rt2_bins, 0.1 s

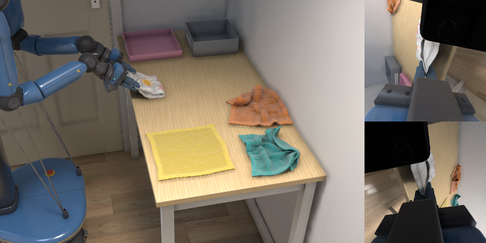R 513 -64 65, 78 7 -62, 63 -1 78, 8. L 515 45 65, 77 -10 -63, -63 1 -78, 9. Base. Camera 338 -1688 1093, 18 78 -60, 97 -22 0

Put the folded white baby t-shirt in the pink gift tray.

0 131 128 134 128 128 128 235 130 128 134 128 130 128 234 128 128 128
